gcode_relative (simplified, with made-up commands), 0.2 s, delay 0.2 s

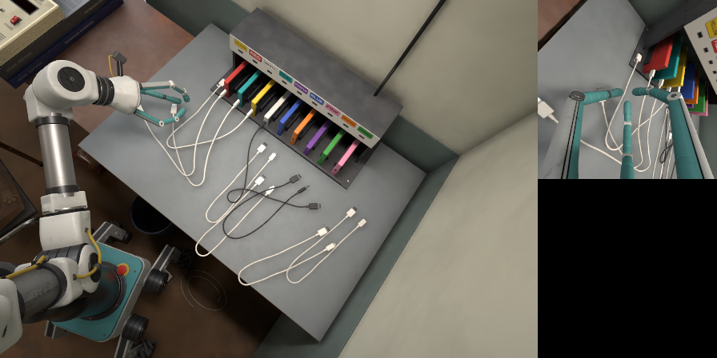R 556 -154 56, 51 -49 -71, -34 -87 35, 21, tips 0 -16 199, 15 9 199, -14 9 199. Base. Camera 180 -464 841, 32 3 -95, 33 -94 8

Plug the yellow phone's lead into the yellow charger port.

G91 G1 X19.5 Y-13.4 Z-14.9 A0.0 B0.0 C0.0 S18.6
M100 (thumb) 0.0 1.1 0.0
